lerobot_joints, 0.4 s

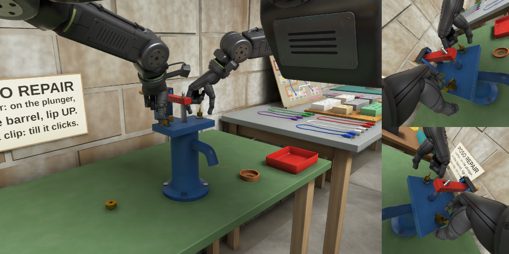R joints 75 35 -93 110 52 -52 39, 486 -7 231, 0 0 -100, 69 72 0, 28, tips 13 11 104, 13 67 105, 5 36 63, -8 34 55, -18 33 50. L joints 90 53 -113 123 45 -46 58, 465 126 231, 0 0 -100, -85 53 0, 36, tips 13 -6 105, 12 -71 105, 6 -36 62, -9 -34 55, -18 -33 50. Torso joints 801. Base. Camera -193 462 414, 81 -52 -27, -55 -84 -2
{"right_j1.pos": 74.9, "right_j2.pos": 34.6, "right_j3.pos": -93.0, "right_j4.pos": 109.8, "right_j5.pos": 51.7, "right_j6.pos": -52.4, "right_j7.pos": 39.3, "right_grip.pos": 35, "right_thumb_x.pos": 12.7, "right_thumb_y.pos": 11.1, "right_thumb_z.pos": 104.4, "right_index_x.pos": 13.1, "right_index_y.pos": 67.5, "right_index_z.pos": 104.8, "right_middle_x.pos": 5.3, "right_middle_y.pos": 36.4, "right_middle_z.pos": 62.7, "right_ring_x.pos": -7.7, "right_ring_y.pos": 34.0, "right_ring_z.pos": 55.4, "right_little_x.pos": -18.3, "right_little_y.pos": 33.2, "right_little_z.pos": 49.8, "left_j1.pos": 90.0, "left_j2.pos": 53.1, "left_j3.pos": -112.8, "left_j4.pos": 123.0, "left_j5.pos": 44.6, "left_j6.pos": -45.8, "left_j7.pos": 57.5, "left_grip.pos": 44, "left_thumb_x.pos": 12.8, "left_thumb_y.pos": -5.8, "left_thumb_z.pos": 104.7, "left_index_x.pos": 12.5, "left_index_y.pos": -71.4, "left_index_z.pos": 105.4, "left_middle_x.pos": 5.7, "left_middle_y.pos": -36.4, "left_middle_z.pos": 61.7, "left_ring_x.pos": -8.7, "left_ring_y.pos": -33.6, "left_ring_z.pos": 55.4, "left_little_x.pos": -18.2, "left_little_y.pos": -32.9, "left_little_z.pos": 50.0, "t1.pos": 800.9, "forward.pos": 0.0, "left.pos": 0.0, "turn_left.pos": 0.0}

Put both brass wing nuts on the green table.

{"right_j1.pos": 74.9, "right_j2.pos": 34.6, "right_j3.pos": -92.9, "right_j4.pos": 109.9, "right_j5.pos": 51.6, "right_j6.pos": -52.4, "right_j7.pos": 39.3, "right_grip.pos": 36, "right_thumb_x.pos": 12.8, "right_thumb_y.pos": 10.5, "right_thumb_z.pos": 104.5, "right_index_x.pos": 13.1, "right_index_y.pos": 67.8, "right_index_z.pos": 104.8, "right_middle_x.pos": 5.4, "right_middle_y.pos": 37.0, "right_middle_z.pos": 62.4, "right_ring_x.pos": -8.8, "right_ring_y.pos": 34.0, "right_ring_z.pos": 55.4, "right_little_x.pos": -18.2, "right_little_y.pos": 33.2, "right_little_z.pos": 49.8, "left_j1.pos": 88.4, "left_j2.pos": 50.4, "left_j3.pos": -111.1, "left_j4.pos": 122.4, "left_j5.pos": 42.3, "left_j6.pos": -48.6, "left_j7.pos": 62.4, "left_grip.pos": 36, "left_thumb_x.pos": 12.6, "left_thumb_y.pos": -10.5, "left_thumb_z.pos": 104.7, "left_index_x.pos": 12.5, "left_index_y.pos": -67.5, "left_index_z.pos": 105.4, "left_middle_x.pos": 5.7, "left_middle_y.pos": -36.4, "left_middle_z.pos": 61.8, "left_ring_x.pos": -8.8, "left_ring_y.pos": -34.4, "left_ring_z.pos": 54.6, "left_little_x.pos": -17.9, "left_little_y.pos": -32.9, "left_little_z.pos": 50.1, "t1.pos": 800.9, "forward.pos": 0.1, "left.pos": -0.1, "turn_left.pos": 0.0}
